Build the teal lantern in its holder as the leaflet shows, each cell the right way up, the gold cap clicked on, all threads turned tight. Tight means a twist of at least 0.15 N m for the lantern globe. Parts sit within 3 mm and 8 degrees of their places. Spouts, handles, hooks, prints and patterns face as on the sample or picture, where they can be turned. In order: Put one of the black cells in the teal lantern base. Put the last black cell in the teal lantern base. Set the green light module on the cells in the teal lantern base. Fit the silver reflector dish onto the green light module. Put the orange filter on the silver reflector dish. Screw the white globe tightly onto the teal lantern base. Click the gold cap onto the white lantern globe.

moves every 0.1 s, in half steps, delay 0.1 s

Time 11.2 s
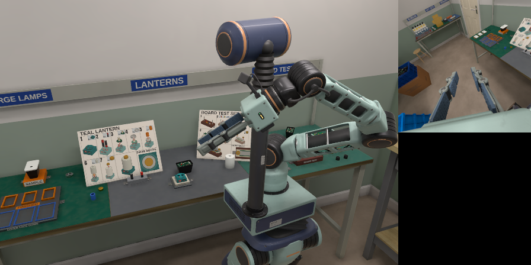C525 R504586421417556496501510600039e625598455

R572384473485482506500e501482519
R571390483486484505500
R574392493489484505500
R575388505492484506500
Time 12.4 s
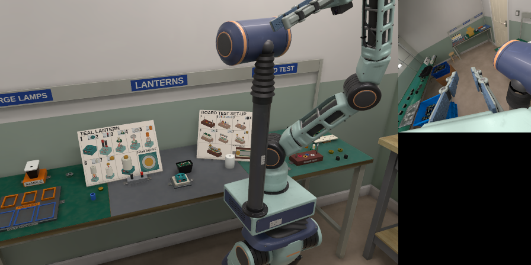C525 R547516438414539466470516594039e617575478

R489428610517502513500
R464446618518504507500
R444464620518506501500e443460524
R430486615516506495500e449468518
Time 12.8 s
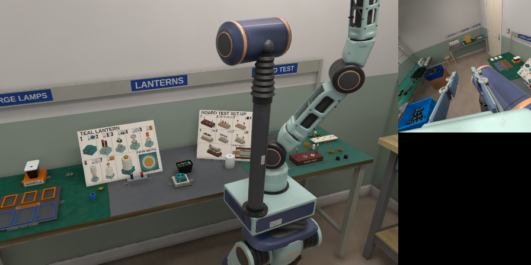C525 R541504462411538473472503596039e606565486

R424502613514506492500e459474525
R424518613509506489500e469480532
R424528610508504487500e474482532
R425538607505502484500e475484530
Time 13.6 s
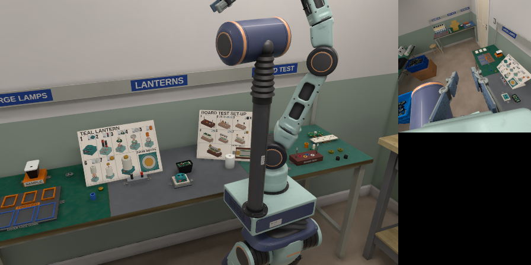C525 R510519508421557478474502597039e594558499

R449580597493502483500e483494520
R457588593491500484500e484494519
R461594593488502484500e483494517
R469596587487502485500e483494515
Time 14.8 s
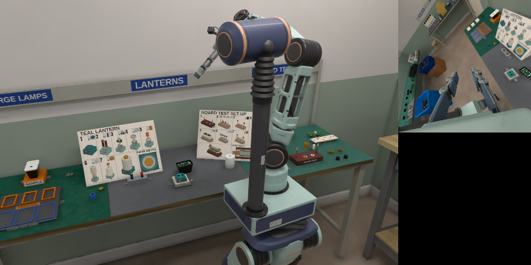C525 R498586559434563459490547588039e580554508

R523624548474528492500
R512624551479532491500
R496620552485534489500
R472614557492532486500
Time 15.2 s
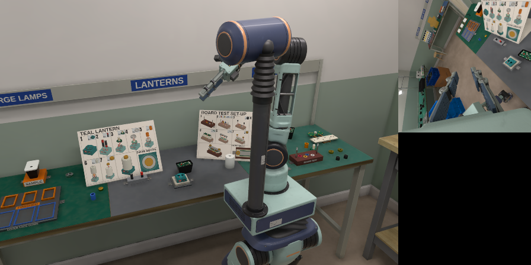C525 R501613570428559464511562578039e565552511

R453608564503530483500e387508521
R437598566511524482500e397516518
R426590561516520481500e405522515
R413588561519516481500
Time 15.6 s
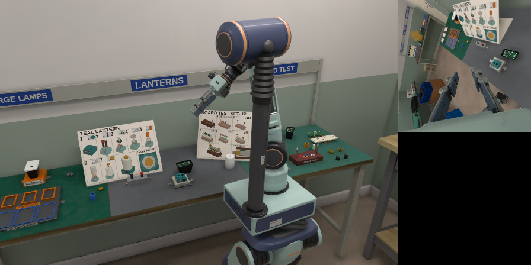C525 R488635583431569480533556576039e540556515

R406582554523510483500
R398582547524508485500
R392582539525506487500
R391580527523502488500
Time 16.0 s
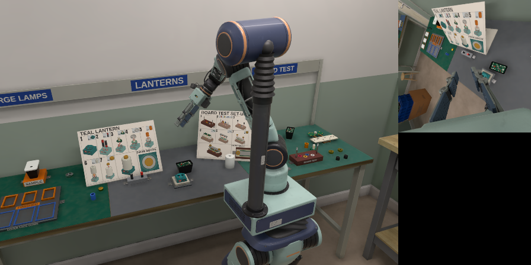C525 R468654594439579495543539581039e520564517

R391578517525500490500e421546483
R389576507524500492500e424548477
R388578495522500493500
R391582486522498493500
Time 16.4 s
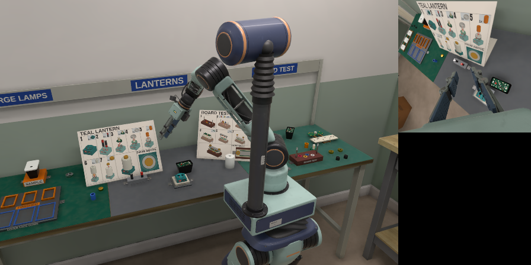C525 R445672597445583508546522586039e503575515

R394580476521498495500
R396582467520498497500e443558462
R401582459519496499500e446560460
R414576454516496498500
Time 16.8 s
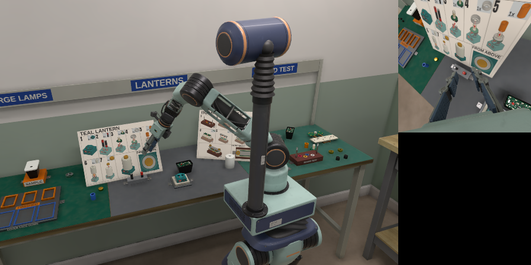C525 R425691591448583519545507589039e491588508

R431562456513498498500
R450544462510498500500
R467530472506498501500
R482512486
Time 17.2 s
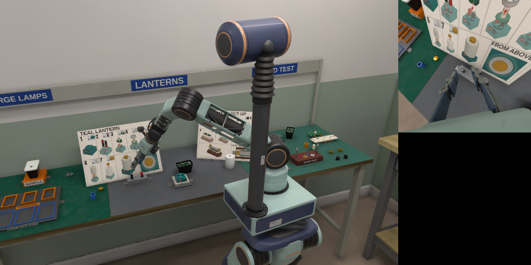C525 R414702584449583525544500590039e485595503

hold
hold
R499500498500500500500
hold
hold
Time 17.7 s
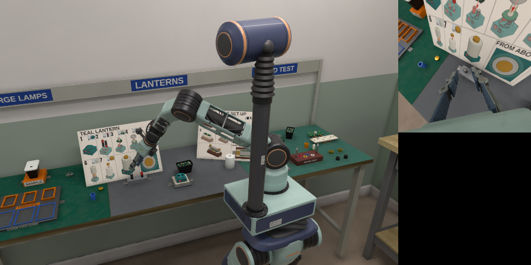C525 R413702584449582525544500590039e485596502

hold
R492514503500500500490
R483530507
R475546510
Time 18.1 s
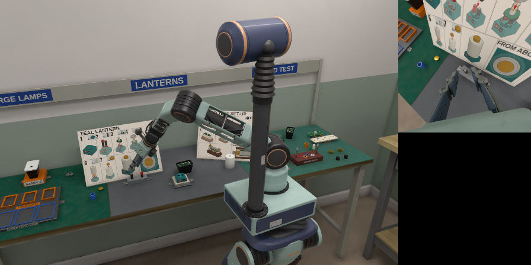C525 R412705584449583525544500590029e483598504

R472550513
R475544510
R483530507e486532508
R491516504
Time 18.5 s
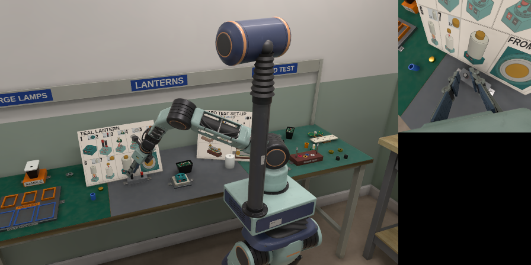C525 R407714587449583525544500590029e479607507

hold
hold
hold
hold
hold
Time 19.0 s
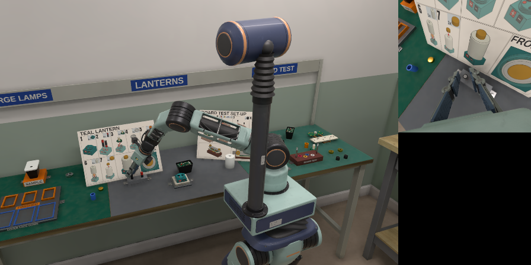C525 R406715587449582525544500590029e479608507

R501500502500500500471
hold
hold
hold
hold
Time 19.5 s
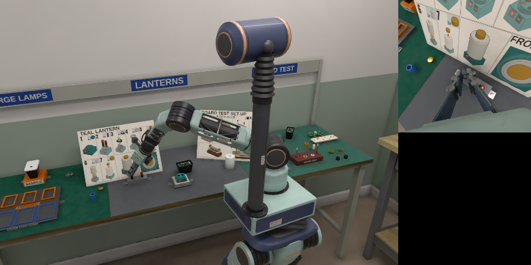C525 R406715587449582525544500590012e479608507

hold
hold
hold
R500480500
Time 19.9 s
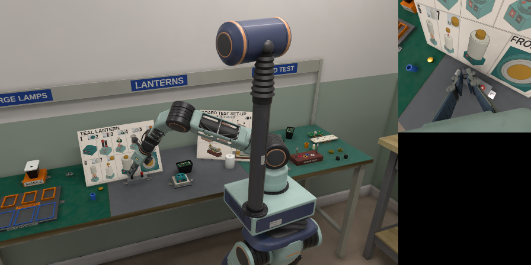C525 R406715587449582525544500590012e479608507

R502458499
R507438500500502500500
R517432500
R530438498500504500500
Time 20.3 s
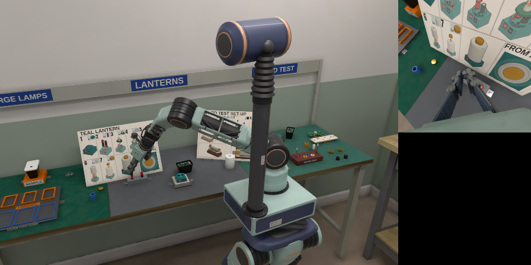C525 R407705587449582525545500589012e482600505

R549448499500506500500
R569466497500508500500e529454479
R588478498500510500500e533452481
R598488495499510498500e537452486
